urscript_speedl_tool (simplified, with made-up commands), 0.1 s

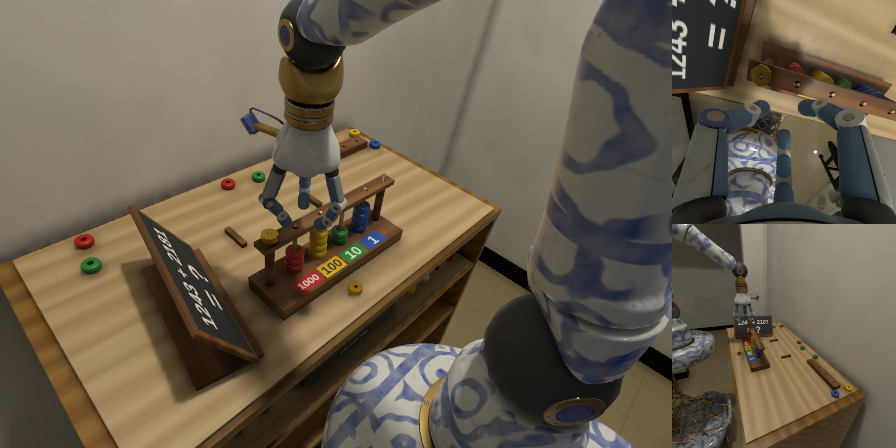R -11 379 469, 0 100 2, 85 -1 52, 38, tips 0 -27 146, 24 13 146, -24 13 147. Base. Camera 570, 6 64 76, 100 -10 0

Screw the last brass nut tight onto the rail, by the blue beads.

speedl(in_tool([-0.062, 0.080, 0.059, 0.01, 0.01, -1.86]), a=5)
rq_move(185)
set_thumb([0.000, -0.009, 0.010])
set_index([0.000, 0.000, 0.000])
set_middle([0.000, 0.000, 0.000])
set_base([0.000, 0.000, 0.00])
